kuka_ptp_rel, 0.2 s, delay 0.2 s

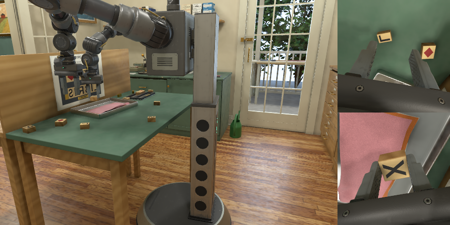R joints 103 -7 -126 82 -55 18 75, 531 3 92, 0 0 -100, 96 27 0, 39. L joints 120 46 -125 126 -68 9 76, 431 321 183, 0 0 -100, 100 1 0, 51. Torso joints 739. Base. Camera -260 1196 384, 26 -92 -28, -96 -27 -1

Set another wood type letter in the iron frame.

R: PTP_REL {A1 0.69, A2 1.57, A3 -0.81, A4 2.40, A5 1.13, A6 -0.63, A7 -4.42}
R: GRIP(36.6)
L: PTP_REL {A1 0.00, A2 -0.14, A3 0.04, A4 0.01, A5 0.00, A6 0.03, A7 0.14}
